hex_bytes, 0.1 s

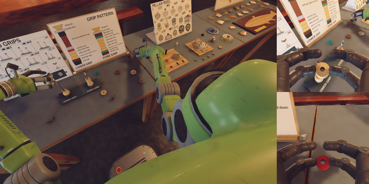R 4 603 773, -46 50 74, 85 0 53, 11, tips 18 -18 128, 18 8 127, -18 19 130, -18 -19 130. L -437 438 368, 31 50 81, 94 -1 -35, 14, tips 18 20 129, 18 -10 127, -18 -19 130, -18 19 130. Base. Camera 1450, 0 85 53, 100 0 0

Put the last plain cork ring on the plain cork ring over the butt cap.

800800800800800800EB280080080080080080080080080080080080081C7EA83D8088017F6E44800800800800800800800800800800800800800800800
